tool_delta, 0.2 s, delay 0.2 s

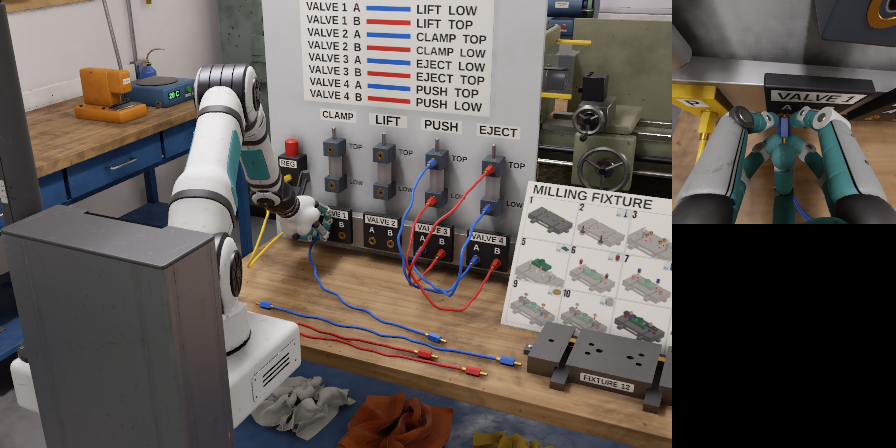R -68 733 1748, 40 70 60, 30 51 -80, 23, tips 0 -24 147, 23 -7 147, 3 13 145, 12 -17 93, -12 1 145. Base. Camera 799, -1 38 93, 100 3 0

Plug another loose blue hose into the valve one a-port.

R506492505501500500485t500500499i500500500m495488493r500500501l512500493
